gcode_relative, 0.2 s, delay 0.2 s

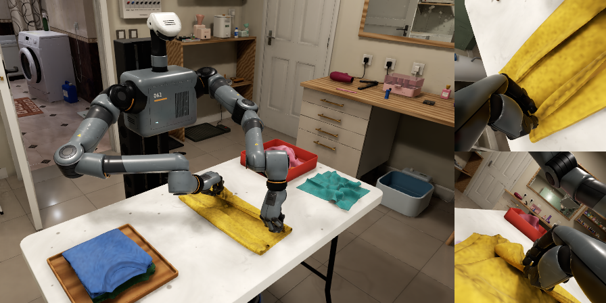R 451 -50 49, -5 45 -89, -8 89 46, 0, tips 17 44 121, 24 57 124, 6 56 122, -14 42 56. L 714 0 32, 18 45 -87, -17 89 42, 0, tips 17 -40 122, 24 -56 124, 6 -54 124, -14 -43 56. Base. Camera 1250 -775 735, -64 63 -43, 69 73 4

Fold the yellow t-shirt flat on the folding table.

T1 G91 G1 X-0.8 Y-7.0 Z-6.3 A0.7 B0.0 C0.5 S0.0
T1 M100 (thumb) 0.8 1.2 -0.5
T2 G91 G1 X0.4 Y-2.2 Z-1.9 A0.7 B0.1 C0.0 S0.0
